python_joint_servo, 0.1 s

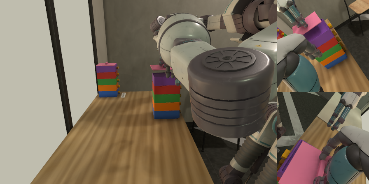R joints 80 90 -66 126 120 -70 -61, 424 -352 332, 0 -3 -100, -2 100 -3, 29, tips 22 25 153, 30 89 155, 6 60 151. L joints 82 37 -71 135 76 -69 6, 403 -70 307, 0 1 -100, -4 100 1, 119, tips 22 18 149, 29 -130 153, 5 -136 151. Torso joints 532. Base. Camera 540 757 509, 3 -95 -31, -100 -3 -3
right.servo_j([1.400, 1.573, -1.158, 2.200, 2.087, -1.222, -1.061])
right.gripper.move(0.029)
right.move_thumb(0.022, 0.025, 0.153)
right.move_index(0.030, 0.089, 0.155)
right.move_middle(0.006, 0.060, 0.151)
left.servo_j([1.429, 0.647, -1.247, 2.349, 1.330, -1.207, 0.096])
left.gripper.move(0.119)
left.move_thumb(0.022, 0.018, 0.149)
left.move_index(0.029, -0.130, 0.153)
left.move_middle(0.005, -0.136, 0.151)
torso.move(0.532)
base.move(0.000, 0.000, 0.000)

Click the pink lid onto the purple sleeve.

right.servo_j([1.376, 1.563, -1.168, 2.244, 2.049, -1.169, -1.028])
right.gripper.move(0.014)
right.move_thumb(0.026, 0.050, 0.147)
right.move_index(0.029, 0.067, 0.149)
right.move_middle(0.006, 0.059, 0.150)
left.move_thumb(0.022, 0.019, 0.149)
left.move_index(0.029, -0.135, 0.150)
left.move_middle(0.005, -0.135, 0.152)
